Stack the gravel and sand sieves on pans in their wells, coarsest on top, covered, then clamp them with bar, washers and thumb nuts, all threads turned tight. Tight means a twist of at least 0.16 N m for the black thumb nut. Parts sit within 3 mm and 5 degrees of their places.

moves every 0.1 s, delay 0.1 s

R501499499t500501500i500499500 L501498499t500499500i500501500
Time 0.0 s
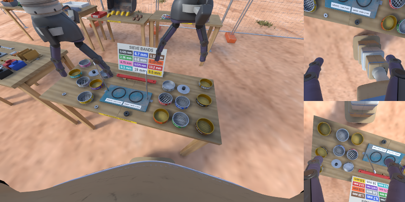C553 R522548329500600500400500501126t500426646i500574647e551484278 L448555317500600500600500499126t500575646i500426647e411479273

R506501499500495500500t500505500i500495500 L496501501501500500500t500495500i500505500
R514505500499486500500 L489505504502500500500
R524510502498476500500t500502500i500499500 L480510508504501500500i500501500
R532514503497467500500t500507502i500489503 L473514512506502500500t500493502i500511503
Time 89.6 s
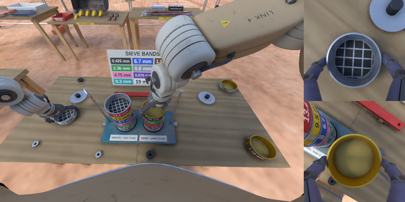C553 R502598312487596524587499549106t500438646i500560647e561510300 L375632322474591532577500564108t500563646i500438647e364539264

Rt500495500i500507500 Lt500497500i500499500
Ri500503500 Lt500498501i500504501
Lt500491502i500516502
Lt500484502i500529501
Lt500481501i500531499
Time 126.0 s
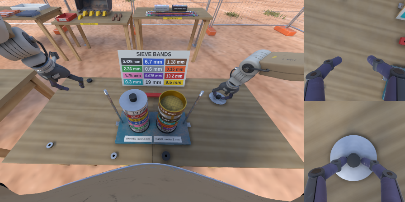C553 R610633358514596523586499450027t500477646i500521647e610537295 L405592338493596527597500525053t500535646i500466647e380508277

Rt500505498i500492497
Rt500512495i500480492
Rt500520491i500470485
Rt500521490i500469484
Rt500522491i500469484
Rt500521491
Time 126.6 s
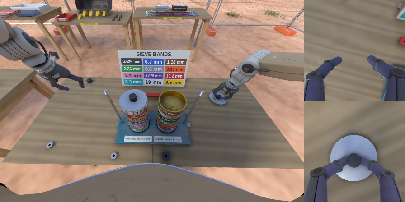C553 R610633358514596523586499450021t500480645i500518646e610537295 L405592338493596527597500525053t500535646i500466647e380508277

hold
R499494498 L504499500498498500500
R498488498 L511499502496493499500
R494480497 L520499504494486498500
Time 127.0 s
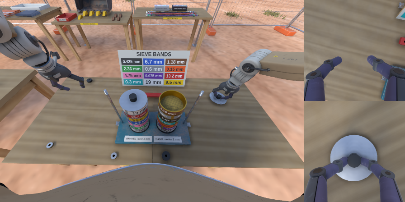C553 R610632358514596523586499450021t500480645i500518646e610537295 L407592338493597525596500527053t500535646i500466647e381507278

R487472496 L529500507491480496500
R479467494 L536501509489475495500
R469462492 L544501511488471492500
R461459490 L548501512487468490500
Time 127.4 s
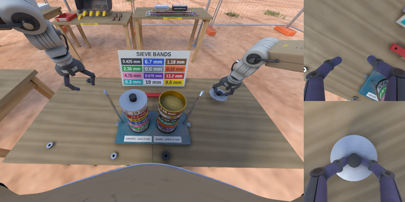C553 R603620356514596524586500450021t500480645i500518646e611530293 L420593342494599509583500556053t500535646i500466647e393506289

R459461488 L547502513488468488500
R459462487 L546502514490469487500
R456461487e479478505 L546502516492469485500e533519517
R456462486e474473505 L544502518494471485500e525520512
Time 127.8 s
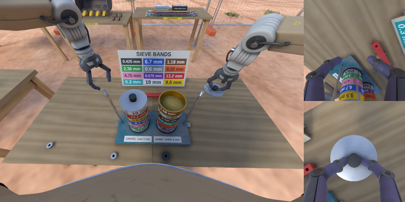C553 R586605352514596524586500450021t500480645i500518646e607520293 L441594347511599493549501587053t500535646i500466647e412512300

R456462485e470469502 L541502520495473484500
R457464485e468469500 L536503520497476485500
R456464485e467470498 L531505519498480487500
R456464484e466471495 L523507516500485490500
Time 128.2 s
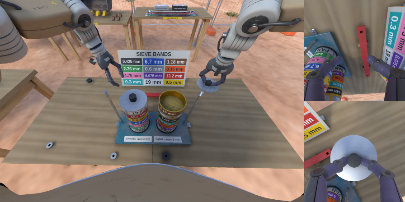C553 R568590346514596524586500450021t500480645i500518646e596507293 L458596356535594494513501599053t500535646i500466647e420520304

R457466482e465474493 L515508511501490493500
R456467480e464475491 L509505506501494495500
R457471479e466478490 L503501501
R455473475500499500500e467482489
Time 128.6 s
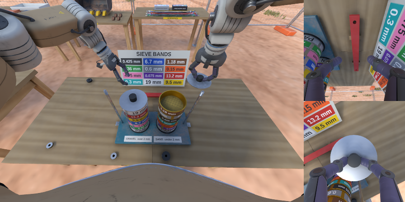C553 R550576339514596524586499450021t500480645i500518646e582494289 L465599361544590499500501600053t500535646i500466647e422526306

R456478471e467483487
R459485466e471487487
R461491462e474492491
R465497462e479497495
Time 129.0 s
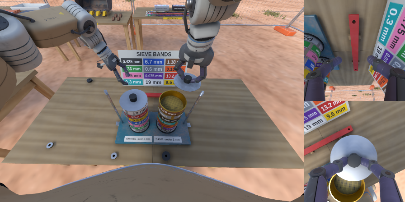C553 R532569326515596524587499450021t500480645i500518646e569485282 L465599361544590499501501600053t500535646i500466647e422527306

R472501465499501501500e483500498
R480503471
R487504478
R493502485
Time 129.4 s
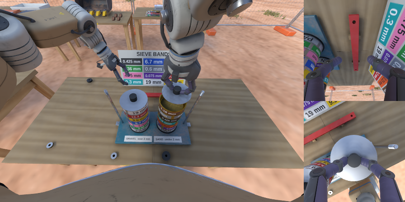C553 R521570313514596523586499450021t500480645i500518646e561483280 L465599362544590499501500600053t500535646i500466647e422527306

R498500493
hold
hold
hold
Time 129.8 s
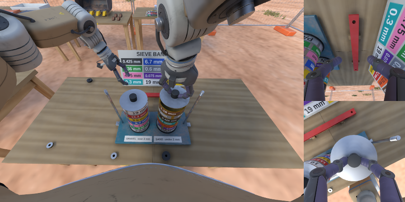C553 R520570310514596523586499450021t500480645i500518646e560484280 L465599362544590499501500600053t500535646i500466647e422527306

hold
hold
R502499499 L500499497
L500499496
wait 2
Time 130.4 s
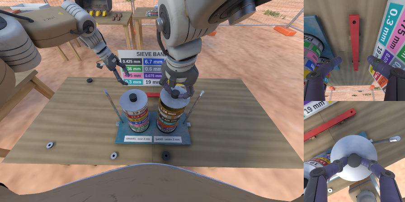C553 R520571310514596523586499450021t500480645i500518646e560484280 L465599361544590499501500600053t500535646i500466647e422527306

hold
R499502499
R498506499
R499508499
R501507499
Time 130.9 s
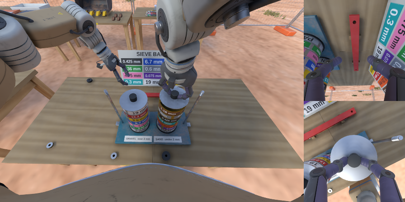C553 R520572310514596523586499450021t500480645i500518646e560484280 L465599361544590499501500600053t500535646i500466647e421527306

R501506498 L501498498
R501505498
R501505499
R501503499
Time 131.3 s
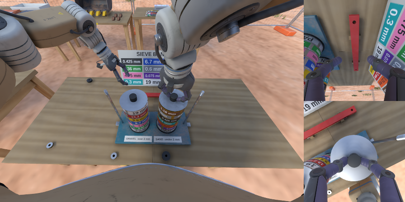C553 R520575310514596523586499450021t500480645i500518646e559486282 L465599361544590499501500600053t500535646i500466647e422527306

R501501499
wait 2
Rt500516494i500476489
Rt500505498i500491497
Rt500499500i500501500
Rt500497500i500503500
Rt500496500i500505500
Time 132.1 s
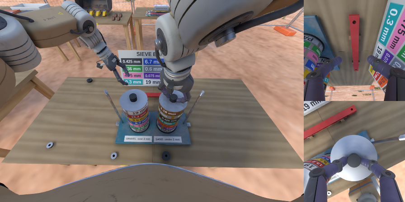C553 R520577310514596523586499450023t500479646i500519647e559487283 L465599361544590499501500600053t500535646i500466647e422527306

R501498499500501500500t500485500i500516500
R501491500500502501500t500488500i500514500
R503483503498503502500t500493500i500509500
R510481513495508503500
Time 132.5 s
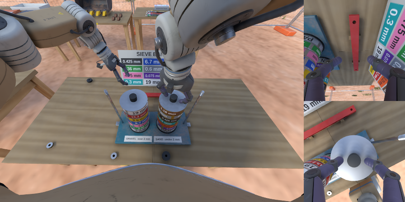C553 R520576311514596523586500448048t500467646i500531647e560486282 L465599361544590499501500600053t500535646i500466647e422527306

R516486524492513505500
R521497534490518509500
R524508541489523511500
R523517542489525513500
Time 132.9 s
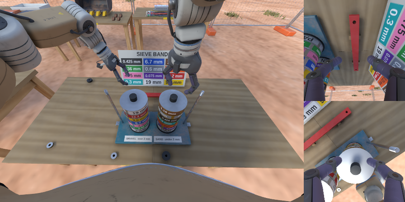C553 R525571320509599510575500434051t500466646i500534647e566488285 L465599361544590499501500600053t500535646i500466647e422527306

R520522542490526514500
R518527540491526515500
R516530538493526516500
R515531538495525516500
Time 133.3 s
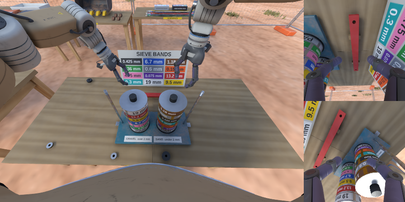C553 R533580338489599493546499411051t500466646i500534647e572501295 L465599361544590499501500600053t500535646i500466647e421527306

R514531537497524516500
R511527532499521514500
R509522526500518512500
R506516519501513509500
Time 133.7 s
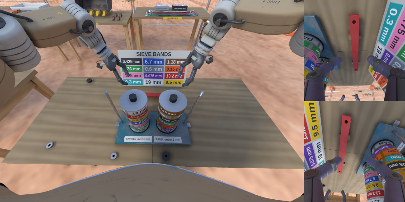C553 R538593353465594494514499401051t500466646i500534647e579517302 L464599361544590499501500600053t500535646i500466647e421527306

R503511513501508506500
R501505506501504503500
hold
hold
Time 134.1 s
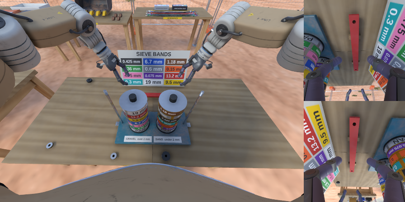C553 R540598360456590499500500400051t500466646i500534647e582524304 L464599361544590499501500600053t500535646i500466647e421527306

hold
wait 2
R499499497 L500499497
R499499496
hold
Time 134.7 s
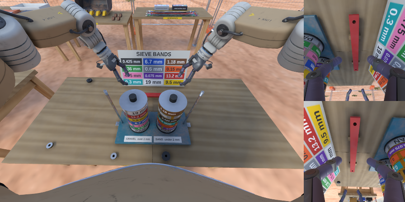C553 R540598361456590500500500400051t500466646i500534647e582524303 L464599361544590499501500600053t500535646i500466647e421527306

R499498497
hold
hold
R500501497 L500501497
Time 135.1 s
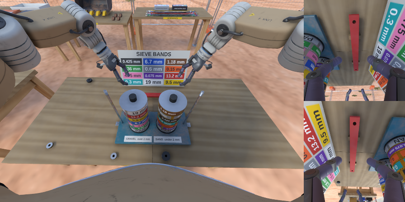C553 R539598360456590500500500400051t500466646i500534647e582524303 L465599361544590499501500600053t500535646i500466647e421527306

R500507497e497512502 L500507497e502511501
R500515497e498520502 L500515497e501519501
R500522498e498526503 L500522497e501525502
R500524499e498527503 L500524498e501526502
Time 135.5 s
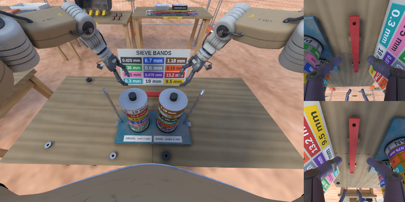C553 R539599360456590500500500400051t500466646i500534647e583524303 L465599361544590499501501600053t500535646i500466647e420527306

R500523498e498527503 L499523497e501526502
R500519497e498525503 L499519497e501524502
R500518497e498524503 L500518497e502523502
R500517498e498522503 L500516497e502521502
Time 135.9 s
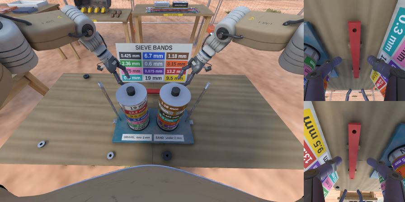C553 R539601359456590500500500400051t500466646i500534647e584525303 L464601360544590499501500600053t500535646i500466647e419527305

R500515498e498521503 L500515497e502520502
R500514497e498521503 L500514498e502520502
R500510497e498519502 L500510498e502518502
Re497512502 Le503512501
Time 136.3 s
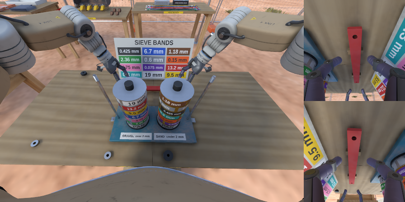C553 R539601358456590500500500400051t500466646i500534647e585525303 L464601359544590499501500600053t500535646i500466647e418527305

R500498498
hold
hold
hold
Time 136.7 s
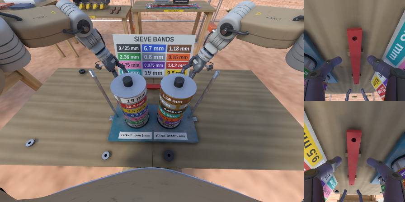C553 R539598357456590500500500400051t500466646i500534647e585524302 L464598358544590500501500600053t500535646i500466647e417525304

R499512498 L500512499
R499523498 L499523501
R499525498 L499524501
R500519498 L500518499
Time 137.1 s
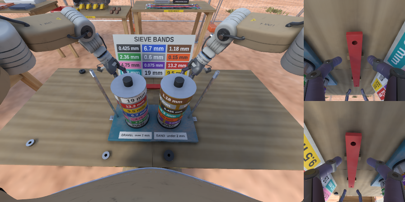C553 R539603357456590500500500400051t500466646i500534647e585527303 L464603359544590499501501600053t500535646i500466647e418529305

R500512497 L500512497
R500507498 L500508497
R500503498
hold
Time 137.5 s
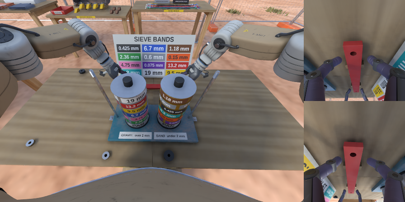C553 R539610357456590500500500400051t500466646i500534647e585531303 L464610359544590499501500600053t500535646i500466647e418533305

hold
hold
L499499498
Rt500505500i500495500 Lt500496501i500506500
hold
